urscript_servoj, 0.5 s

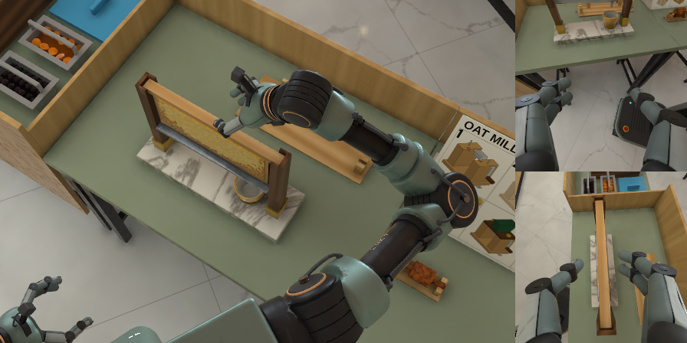R joints 25 69 129 80 -84 103, 492 -303 409, 57 30 -77, 47 -88 1, 49, tips 0 -34 146, 12 32 147, -12 32 147. L joints -17 39 135 75 -71 42, 363 138 196, 24 -75 -62, -96 -27 -4, 86, tips 0 52 145, 12 -51 147, -12 -50 147. Torso joints 724. Base. Camera -10 -87 1365, 35 -19 -92, -48 -88 0
servoj([0.4376, 1.2019, 2.2582, 1.4012, -1.4628, 1.8025]) # right
rq_move(155) # right
set_thumb([0.000, -0.034, 0.146]) # right
set_index([0.012, 0.032, 0.147]) # right
set_middle([-0.012, 0.032, 0.147]) # right
servoj([-0.2971, 0.6761, 2.3499, 1.3052, -1.2336, 0.7357]) # left
rq_move(81) # left
set_thumb([0.000, 0.052, 0.145]) # left
set_index([0.012, -0.051, 0.147]) # left
set_middle([-0.012, -0.050, 0.147]) # left
set_torso([0.724])
set_base([0.000, 0.000, 0.0000])

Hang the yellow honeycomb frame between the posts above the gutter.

halt
